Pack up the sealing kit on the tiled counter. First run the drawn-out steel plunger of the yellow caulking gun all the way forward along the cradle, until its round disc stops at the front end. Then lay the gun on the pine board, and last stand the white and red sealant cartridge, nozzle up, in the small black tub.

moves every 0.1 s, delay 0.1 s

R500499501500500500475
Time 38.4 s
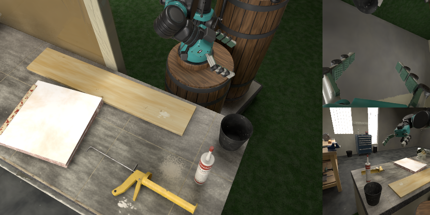C556 R561661405585553492516489598116

R496504497500500501500
R489511492501501503500
R480519485502502505500
R473525480502502507500
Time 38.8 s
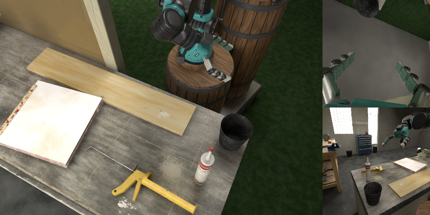C556 R558664404584554492517488598116

R469530477502502509500
R468531476502502509500
R467532475502502509500
R467532475502502510500
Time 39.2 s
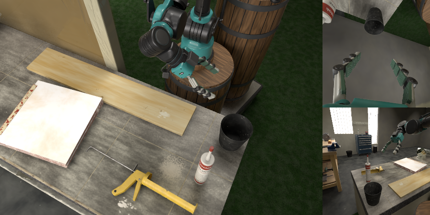C556 R543679392576565492522487597091

R467531476502503510500
R467531476503503509500
R467531476503502509500
R468531475502502509500
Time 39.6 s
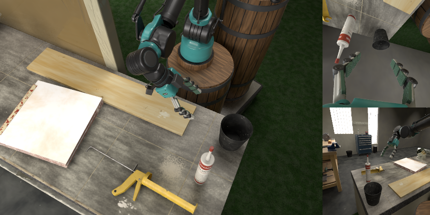C556 R528693381566574492527486595091

R468531475502503509500
R468531476502503510500
R467531476502502510500
R467531475502502509500
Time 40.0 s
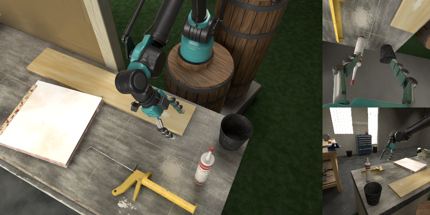C556 R513708369556583493532487594091

R468531475502503509500
R468531476502503509500
R467531476502502509500
R467531475502502509500
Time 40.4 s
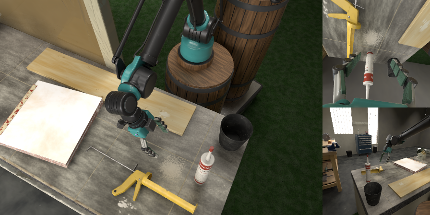C556 R498723358544589494537488592091

R468530475502503509500
R468530476502503510500
R469529476502502509500
R471528477502502508500
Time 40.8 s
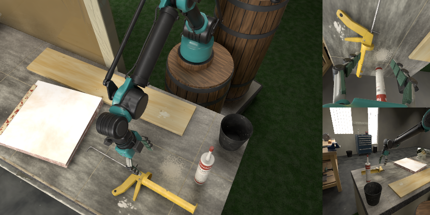C556 R484737347532595496542489590091

R476522482501502507500
R483515488501501506500
R491507494
R497501498
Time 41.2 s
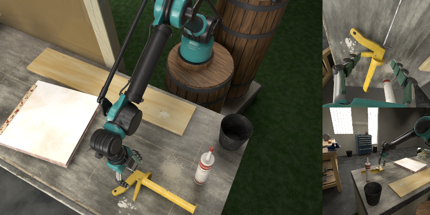C556 R474747339524597498544491589091

hold
hold
hold
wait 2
R501497502
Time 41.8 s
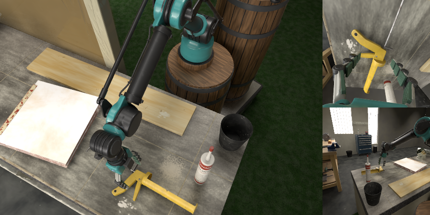C556 R474747339523597498544491589091

hold
R501497501
hold
hold
R503509501
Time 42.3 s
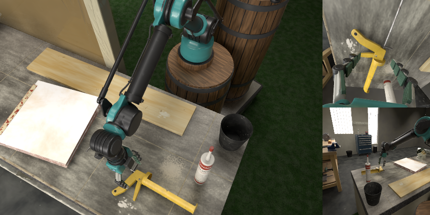C556 R474747339523597498544491589091

R506520501
R507524500
R507524500
R506521500
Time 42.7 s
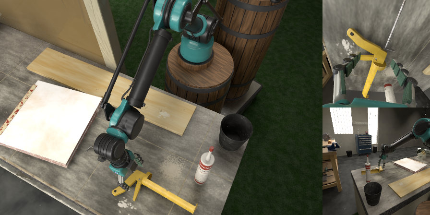C556 R476753339523597498544491589091

R505516500
R503508501
hold
hold
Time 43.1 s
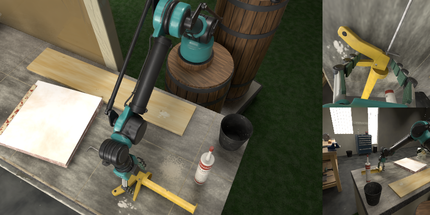C556 R478762339523597498544491589091

R500498501500501500468
hold
hold
hold
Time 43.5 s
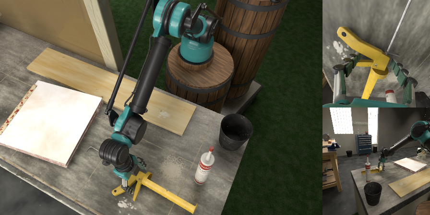C556 R478762339523597498545491589091

hold
hold
hold
hold
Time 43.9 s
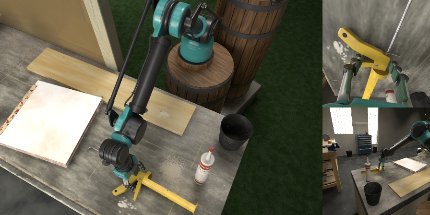C556 R478762339523597498545491589068

hold
hold
R501486500498500498504
R501473501495500496500
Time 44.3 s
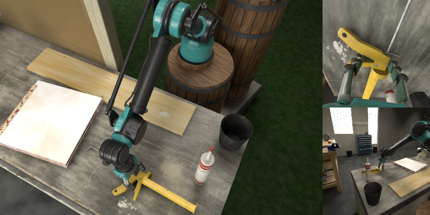C556 R478762339523597499545491589066

R500459505491501494500
R501448507488501491500
R502443509487501488504
R503444510487501488500
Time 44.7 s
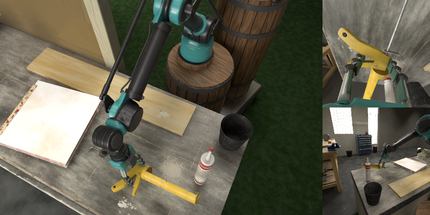C556 R478746340532594487545497589065

R504448514486502488500
R506453518486502488500
R509459523486502487500
R512465527486501487500
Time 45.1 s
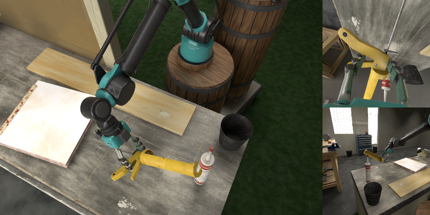C556 R480724346548582467548507588064

R515471532486501488500
R517476535487501488500
R518480537487501488500
R517482535488501490500
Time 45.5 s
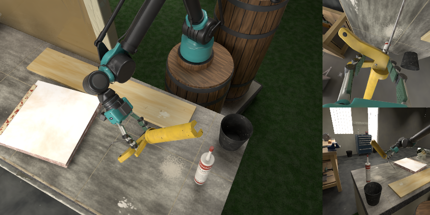C556 R486711359561562450552516584063

R513486527491501492500
R509491518495500494500
R505495509498499497500
hold
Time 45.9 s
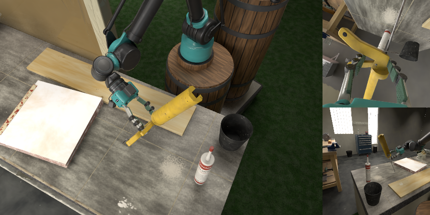C556 R492705371567546441556521580063

hold
hold
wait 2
R500499500
hold
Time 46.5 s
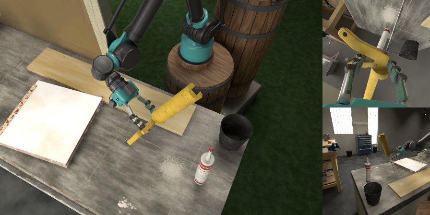C556 R492705372567545442555521581063

hold
R501498501
hold
R499502502
R494509503
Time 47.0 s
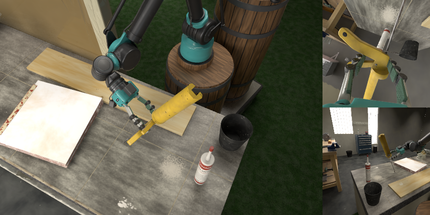C556 R492706372567545442555521581063

R490516504
R488520504
R486524505
R483530506
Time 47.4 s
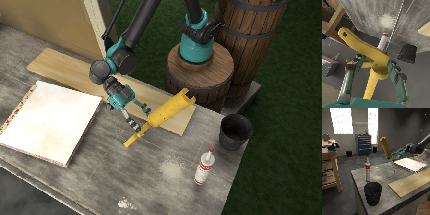C556 R488714373568545442555521580063

R481534507
R480535507
R480534507
R480534507
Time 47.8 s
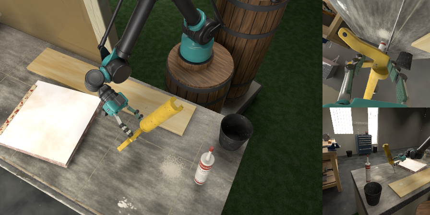C556 R479729376568545441556521580063

R480535507
R480535506
R482532506
R485527505
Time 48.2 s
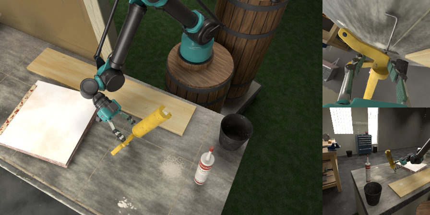C556 R471745378568545442556521580063

R489519504
R493511503
R495507502
R496505502
